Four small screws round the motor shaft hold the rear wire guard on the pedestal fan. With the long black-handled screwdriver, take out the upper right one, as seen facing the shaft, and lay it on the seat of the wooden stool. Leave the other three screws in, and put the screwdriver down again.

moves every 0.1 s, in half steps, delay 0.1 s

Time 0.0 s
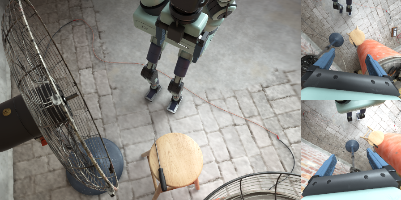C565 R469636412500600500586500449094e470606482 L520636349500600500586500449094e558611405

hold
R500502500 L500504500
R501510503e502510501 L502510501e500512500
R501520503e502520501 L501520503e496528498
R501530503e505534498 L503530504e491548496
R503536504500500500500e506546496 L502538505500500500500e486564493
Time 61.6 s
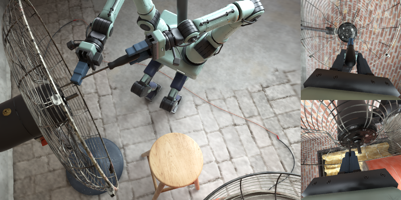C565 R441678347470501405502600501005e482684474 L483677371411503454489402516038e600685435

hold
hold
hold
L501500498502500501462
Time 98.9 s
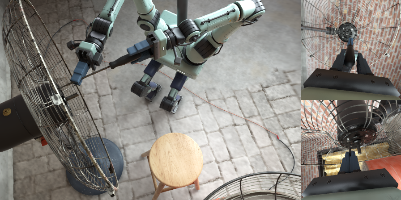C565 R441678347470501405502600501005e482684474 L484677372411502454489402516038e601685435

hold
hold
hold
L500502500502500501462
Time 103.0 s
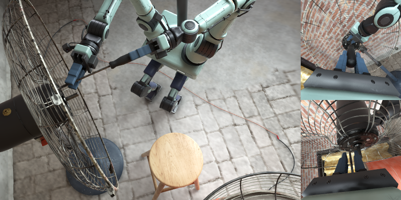C565 R436678343470502405502600501022e476687469 L484677371411502454477585548026e593682447

R474500490
R483500494
hold
hold
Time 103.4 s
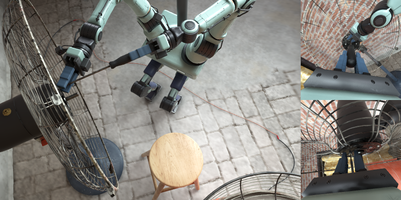C565 R431678341470502405502600501022e473689467 L484677372411502454477585548026e593682447

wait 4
R501500498
hold
hold
hold
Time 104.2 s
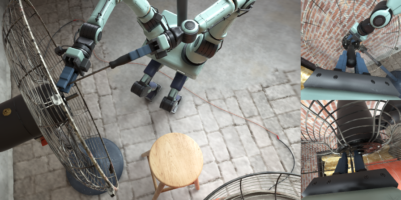C565 R431678341470502405502600501022e473689467 L484677372411502454477585548026e593682447

R500502500500502500478
hold
hold
hold
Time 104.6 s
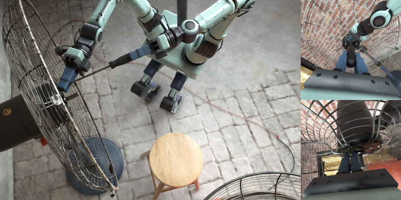C565 R431678341470502405502600501009e473688467 L484677371411502454477585548026e593682447

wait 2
L504498502
L511498505
R500500500 L524498514
L539498521
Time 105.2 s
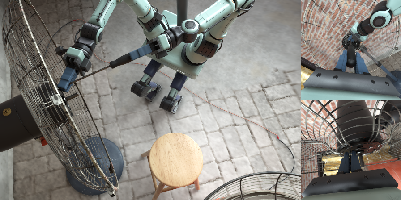C565 R432678341470502405502600501009e474688467 L485677372412502453477585548026e594682448

R493500501 L554498531
R482502505 L564498538
R483502503500504500500 L563498535
R504500502 L542498518
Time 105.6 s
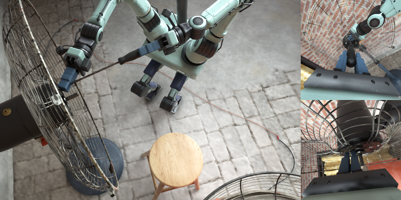C565 R432678341470502405502600501009e474688467 L495677377411502454477585548026e598684458

L521500508
hold
hold
hold
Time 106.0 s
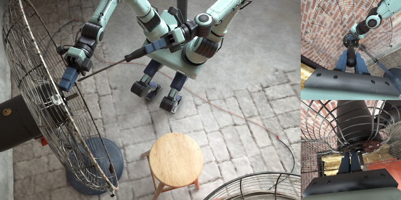C565 R432678341470502405502600501009e474688468 L497677378411502454477585548026e599685461

hold
hold
L502498501
hold
L502498501
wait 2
R504500502 L508504493502500501500
R511502505 L517512484503500504500e506500496
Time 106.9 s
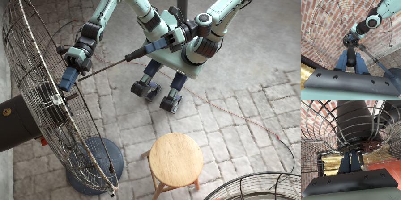C565 R432678341470502405502600501009e474688468 L497677378411502454477585548026e599685461

R526506510 L531526468506498505500e515502487
R540510517 L543538456508498506500
R558522523502498501500 L556552445513498506500
R568530529504498502500 L564560437516498508500
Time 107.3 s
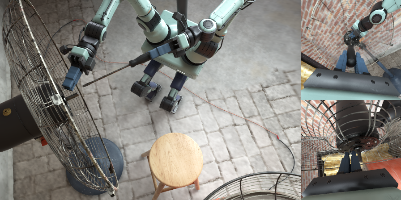C565 R437680344470502405502600501009e480685471 L503681373412502453474582551026e602685458

R578550527509494504500 L566570437517498511500
R583566520514490507500 L566578441519496511500
R583588507522484510500 L565590445519496511500
R580604494528480516500 L559598451519496511500
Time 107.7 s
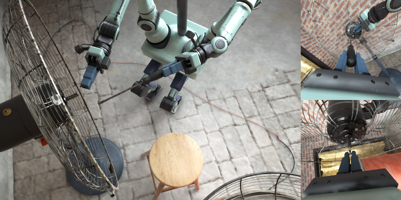C565 R451689348474507404499600507009e488682476 L515694362412501452469574559026e605686454

R578614486532476517500 L558606455519496511500
R577616484533476518500 L556606458521496512500
R577616484532474516500 L555608460522496510500
R577616484532474516500 L555608460522496510500
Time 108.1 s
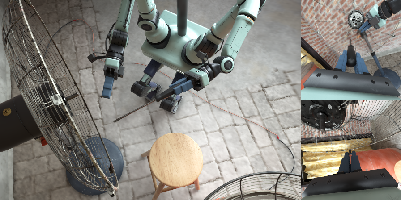C565 R465709346486522404486596524009e486683474 L526713354413501450462564567026e604686446

R576616486532474516500 L555608460521496512500
R575616487533476518500 L556608458521496512500
R575616487533476518500 L555610460521498512500
R577618488532476517500 L555610460521498512500
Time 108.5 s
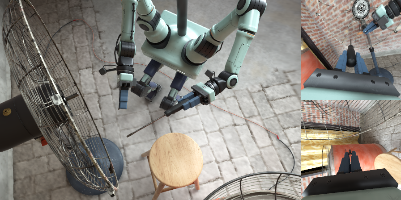C565 R479730343497540409471587540009e484685467 L536732347414501448456552574026e600686432

R577618488532474516500 L555610460521496512500
R576616490532474516500e505524438 L556608458521496512500
R574616489532474516500e516528434 L555608460521496512500
R576616490532474517500e533530432 L555608460521496512500
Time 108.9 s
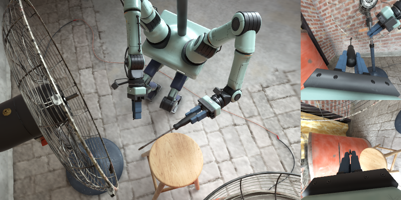C565 R492751341505558418455574550009e485689457 L546752340415501447452539579026e591691410

R576616490532476517500e544534428 L557608461521496512500
R574614489533476518500e555538427 L555608460521496512500
R573614491533476518500e563544426 L555608460521498512500
R573614491532474517500e569550427 L555608460521496512500
